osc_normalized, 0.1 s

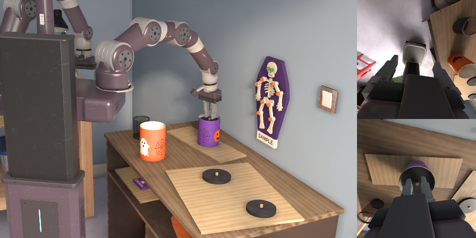R 502 -520 143, 10 -7 -99, -61 -79 0, 24. L 414 21 274, 0 0 -100, 0 -100 0, 94. Base. Camera -1471 -548 807, 94 8 -33, 10 -99 3

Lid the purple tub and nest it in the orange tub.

[-0.046, -0.016, 0.039, 0.003, 0.003, -0.014, 0.48, 0.000, 0.000, 0.000, 0.000, 0.000, 0.000, -1.00, 0.000, 0.000, 0.000]
